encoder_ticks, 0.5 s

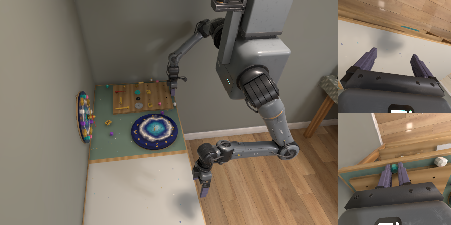R joints -18 67 -26 92 -46 -23 85, 234 -493 21, 0 0 -100, 0 100 0, 21. L joints -37 10 6 134 11 -93 -6, 246 348 171, 9 18 -98, -7 98 18, 94. Torso joints 777. Base. Camera 499 887 1233, -12 -69 -71, -99 15 3
1846,2813,1758,3100,1526,1782,3011,21,1631,2160,2113,3575,2176,990,1984,94,777,0,0,2048

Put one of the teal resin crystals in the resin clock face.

1949,2814,1742,3190,1395,1727,2948,0,1631,2160,2114,3575,2177,989,1983,94,777,0,0,2048
